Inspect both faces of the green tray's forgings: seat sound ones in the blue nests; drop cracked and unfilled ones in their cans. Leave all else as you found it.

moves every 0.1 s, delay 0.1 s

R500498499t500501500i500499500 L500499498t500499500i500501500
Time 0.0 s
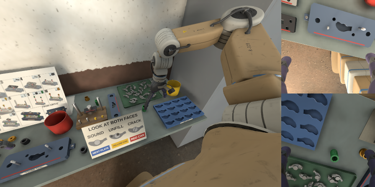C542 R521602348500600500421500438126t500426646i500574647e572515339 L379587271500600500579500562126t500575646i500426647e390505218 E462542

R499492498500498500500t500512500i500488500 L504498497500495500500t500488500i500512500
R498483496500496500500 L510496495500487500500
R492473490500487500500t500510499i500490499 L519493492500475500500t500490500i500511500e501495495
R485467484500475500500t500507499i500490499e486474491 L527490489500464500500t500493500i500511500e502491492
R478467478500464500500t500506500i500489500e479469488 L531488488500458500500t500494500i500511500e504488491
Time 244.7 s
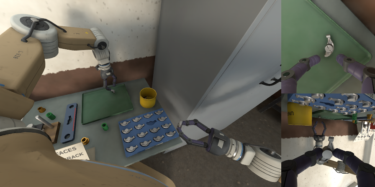C547 R542599295418517554445500417015t500484646i500516646e633560219 L451619375501600500548500588027t500522646i500479647e424528331 E525547

L499499499501500501500
hold
hold
hold
L500507499
L499515499500501500500
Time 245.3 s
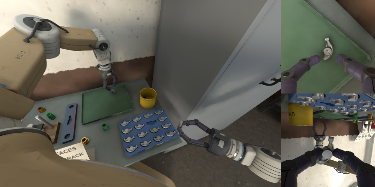C547 R542599295418517554445500417015t500484646i500516646e633560219 L451619375500600500547500588027t500522646i500479647e425528331 E525547

L499517499
L500513499
L500509499
L500507499t500495500i500505500
L500504499
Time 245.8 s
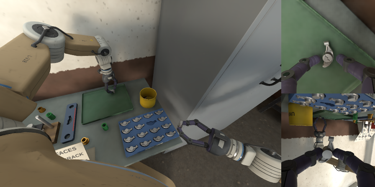C547 R542599295418517554445500417015t500484646i500516646e633560219 L451626375500600500548500588027t500522646i500479647e426533332 E525547

L500502499t500495500i500506500
Lt500495500i500506500
Lt500498499i500503499
Lt500495498i500508497
Lt500491496i500514494
L499497498t500489495i500516493
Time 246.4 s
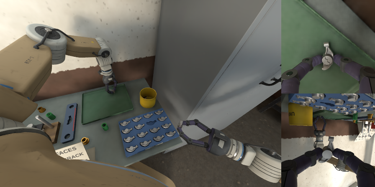C547 R542599295418517554445500417015t500484646i500516646e633560219 L451628375500600500548500588016t500517646i500484646e426533332 E525547

L499490498t500488495i500516493
L500481498t500489496
L503476495498500497500
L507475491495500494500
L513477483490500488500
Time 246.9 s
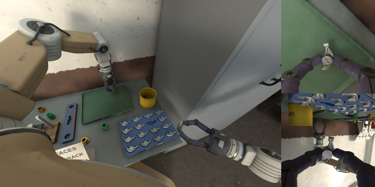C547 R542599295418517554445500417015t500484646i500516646e633560219 L452619374504600497548501588015t500516646i500485646e424529331 E525547

L520479476486500481500
L524481470483500477500
L527483467481500474500
L529486466480500473500
L529488466480500473500
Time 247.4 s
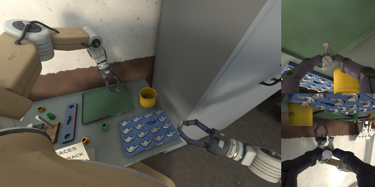C547 R542599295418517554445500417015t500484646i500516646e633560219 L466610359541586470550506587015t500516646i500485646e417531330 E525547

L527491467481500475500
L525492470482500477500
L519494476486500482500
L513496484490500487500
L507498490
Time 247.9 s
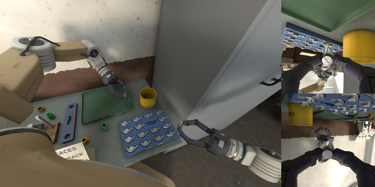C547 R542599295418517554445500417015t500484646i500516646e633560219 L477607346566556451553511584015t500516646i500485646e414541329 E525547

L503498495498500497500
hold
hold
L500495498503500504500
L501489498507500508500
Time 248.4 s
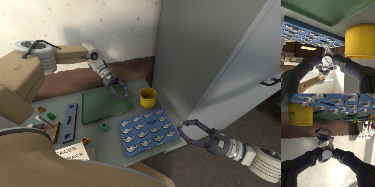C547 R542599295418517554445500417015t500484646i500516646e633560219 L478606345567555450553511584015t500516646i500485646e413542329 E525547

L501482497511500514500
L502477497514500519500
L502473497517500523500
L503471497518500525500e512458499
L503470497519500526500e523449498
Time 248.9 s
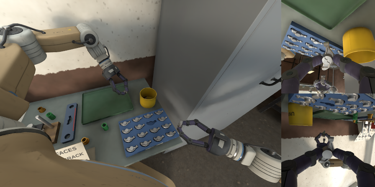C547 R542599295418517554445500417015t500484646i500516646e633560219 L478596345543585469550507587015t500516646i500485646e411527327 E525547

L502471497519500526500e532446495
L502473496518500524500e538449492
L501477497516500521500e540454489
L501482497512500516500e536464488
L501487498508500511500e529475490
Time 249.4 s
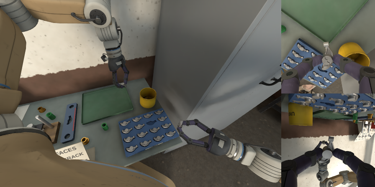C547 R542599296418517554445500417015t500484646i500516646e633560219 L478584345506600497548500588015t500516646i500485646e427503322 E525547

L500493498504500506500e518487494
hold
hold
hold
hold
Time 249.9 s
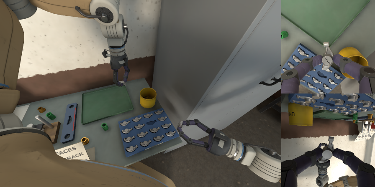C547 R542599296418517554445500417015t500484646i500516646e633560219 L478582345500600500548500588015t500516646i500485646e431499320 E525547

L499499499500500500500
hold
L498499499
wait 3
B499501503
B497503512
B494507526
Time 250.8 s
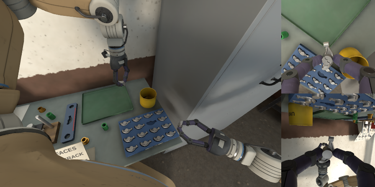C547 R542599295418517554445500417015t500484646i500516646e632560220 L478583345500600500548500588015t500516646i500485646e429499320 E525547

B490511540
B487514552
B484516563
B482518572
B480519577
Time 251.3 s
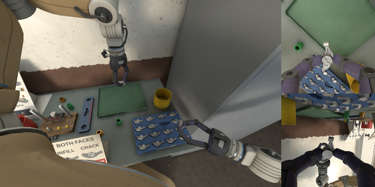C547 R542599295418517554445500417015t500484646i500516646e632560222 L478582345500600500548500588015t500516646i500485646e426499318 E525547

B479520579
B480520578
B480520577
B482518569
B484516562
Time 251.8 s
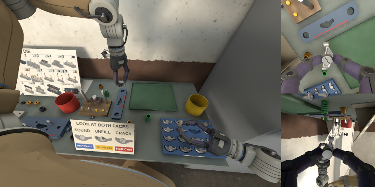C547 R542599295418517554445500417015t500484646i500516646e632560222 L478583345500600500548500588015t500516646i500485646e427499318 E525547

B487513552
B491510538
B494507525
B497503511
hold
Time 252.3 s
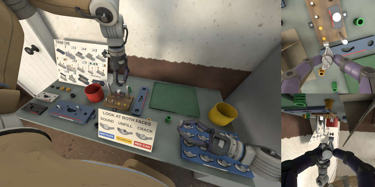C547 R543599296418517554445500417015t500484646i500516646e633560219 L478583345501600500548500588015t500516646i500485646e431500320 E525547

hold
hold
hold
hold
R505499498499500495500 L490501502500501500500
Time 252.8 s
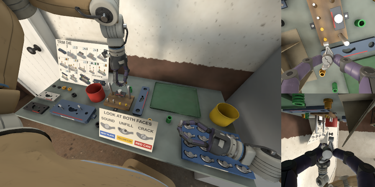C547 R542599296418517554445500417015t500484646i500516646e633560219 L478583345500600500548500588015t500516646i500485646e430499321 E525547

R512500498498499489500 L480503506500502500500
R520502497496497482500 L466506511500503500500
R526503496495496476500 L456508514500505500500
R531504496494495471500 L454509515500505500500
R534505496493493468500 L457509514500504500500
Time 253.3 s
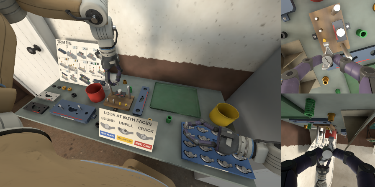C547 R552601294424542550450510414015t500484646i500516646e636547217 L463586350500600500553500585015t500516646i500485646e418503320 E525547

R537505496491492467500 L460510513500504500500
R536506496491491468500e492459525 L461510513501504501500
R536507496490490469500 L461510513501504501500
R536507496489489469500 L462510513500504500500e486507497
R535508496487488470500 L466512512500504500500e489509499
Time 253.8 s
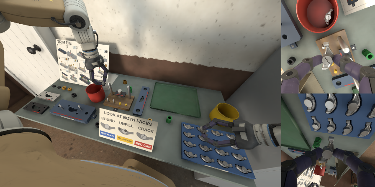C547 R571606292453583531472519406015t500484646i500516646e632528228 L443592358500600500559500581015t500516646i500485646e407508318 E525547

R535509496486487470500 L469513510501503501500e489514501
R533510497487488473500 L474513508501502501500
R529511496488489476500 L479511506501502500500
R521511496490492482500 L486510503500502500500
R514511497493494488500 L491509501
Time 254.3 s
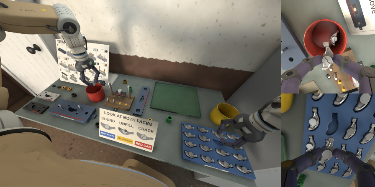C547 R589612290493600505498505400015t500484646i500516646e619518246 L429599362500600500563500578015t500516646i500485646e402513318 E525547

R507507498496497494500 L496505500
R503502498t500511496i500484493 L499500499501500501500
hold
hold
hold
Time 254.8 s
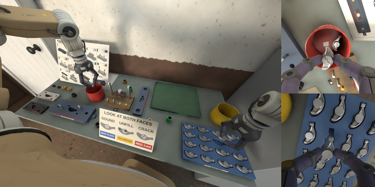C547 R592614289500600500502500400015t500483646i500515646e617518249 L427601363500600500563500578015t500516646i500485646e402514318 E525547

hold
R499499499
L501497498
hold
hold
hold
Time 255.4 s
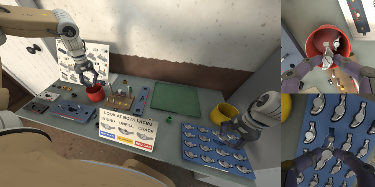C547 R592614290500600500502500400015t500483646i500515646e617518249 L428601363500600500563500578015t500516646i500485646e402514318 E525547

R503508497500499500500 L501507498e501508504
R505517497500498500500 L502515498500500499500e500515506
R504518497 L502519499e501517507
R502514498 L501517499t500492497i500512495e502513506
R501510498 L500510498t500497499i500504499e502508504
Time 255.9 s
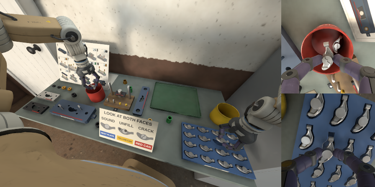C547 R593621289500600500504500400015t500483646i500515646e617523250 L428608363500600500563500578015t500516646i500484646e401520320 E525547

R500507498t500508497i500488495 Lt500501500i500499500
R500504499t500503499i500496499 L501498498t500503500i500497500
R500502499t500499500i500501500 Lt500505500i500495500
Rt500497500i500503500 Lt500508500i500492500
Rt500496500i500504500 Lt500506500i500494500
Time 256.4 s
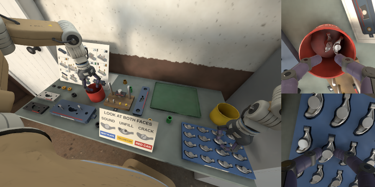C547 R593624289500600500504500400020t500481646i500518646e617524250 L428609363501600500563500578030t500524646i500477647e401521320 E525547

hold
Rt500498500i500503500
hold
R501498498 L500497499t500506500i500494500
R500491498 L500491499t500508500i500492500
R500481497t500494500i500506500 L500483498
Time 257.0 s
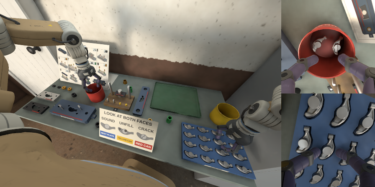C547 R593624289500600500504500400026t500478646i500521646e618524250 L428609363501600500563500578039t500528646i500473647e401520320 E525547

R499468495t500488500i500512500 L500478496i500496500
R499459492 L500474494
R498458491e499474488 L498468489
R498462492e498476489 L496461484
R499468493e497480491 L496458482
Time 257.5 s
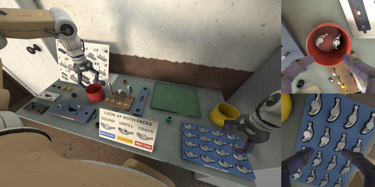C547 R592607286500600500504500400049t500467646i500532647e618512244 L427596360501600501563499577049t500533646i500468647e397515315 E525547

R499472494 L496459481
R499478494 L497466484499500501500
R499483495 L498476489
R500490497 L499487494
R500496499 L500495497
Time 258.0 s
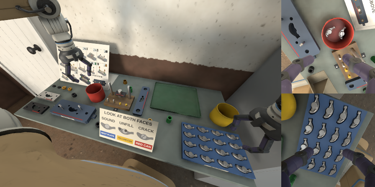C547 R592595284500600500504500400050t500466646i500533647e618506240 L426580354500600500563500578049t500533646i500468647e396505309 E525547

hold
hold
hold
hold
hold
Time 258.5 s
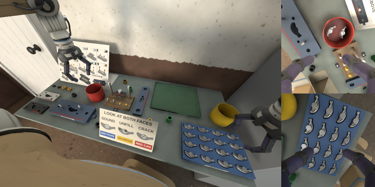C547 R592595284500600500504500400050t500466646i500533647e618506240 L426580354500600500563500578049t500533646i500468647e397505309 E525547

hold
hold
hold
hold
hold
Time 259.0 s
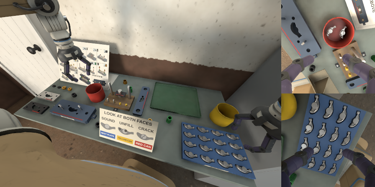C547 R592595284500600500504500400050t500466646i500533647e618506240 L426580354500600500563500577049t500533646i500468647e397505309 E525547

done
